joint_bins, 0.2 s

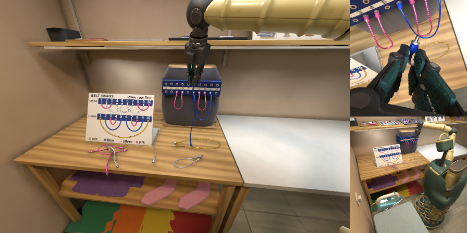R joints 151 40 62 103 -67 -87 104, 680 -187 1184, 39 -10 -91, -73 -64 -24, 12. Torso joints 413. Head -9 28. Camera 141 -14 1290, 87 -14 -47, -16 -99 0

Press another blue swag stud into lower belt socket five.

116 128 128 138 114 140 98 0 128 128 128
